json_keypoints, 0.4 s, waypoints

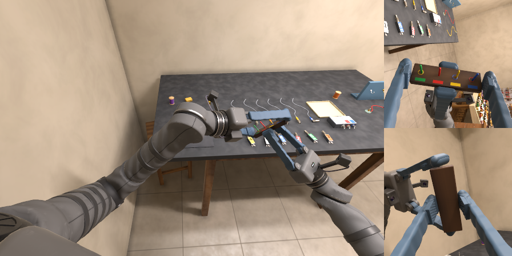R 528 -73 265, 30 80 52, 93 -36 0, 32. L 531 -52 277, 59 -74 -31, -19 -50 85, 116. Camera 98 27 631, 68 24 -69, 33 -94 0
{"right": {"points": [491.5, -168.6, 202.2, 503.6, -63.7, 264.9, 552.6, -82.5, 265.1]}, "left": {"points": [459.8, 36.8, 314.2, 518.4, -86.2, 334.7, 543.6, -18.7, 219.9]}}

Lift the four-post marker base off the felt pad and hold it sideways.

{"right": {"points": [491.3, -168.8, 202.3, 508.4, -65.7, 264.9, 547.6, -80.8, 265.0]}, "left": {"points": [459.8, 36.8, 314.3, 517.6, -88.3, 338.4, 544.4, -16.6, 216.5]}}
